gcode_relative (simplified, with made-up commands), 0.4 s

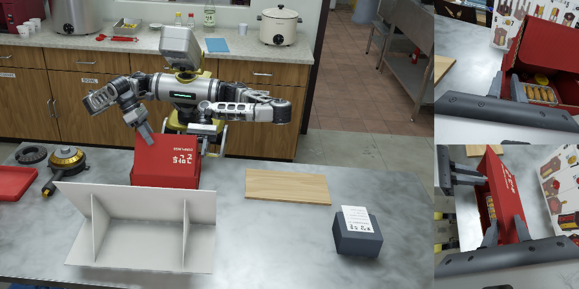R 526 2 974, 13 55 -83, 97 10 22, 33. L 463 155 899, 92 8 -38, 9 -100 0, 20. Base. Camera 1643 428 1706, -83 -14 -53, -19 98 3

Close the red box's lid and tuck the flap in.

T1 G91 G1 X0.0 Y0.0 Z0.0 A0.0 B0.0 C0.0 S31.7
T2 G91 G1 X-13.2 Y21.6 Z6.1 A0.1 B3.4 C-4.3 S19.5
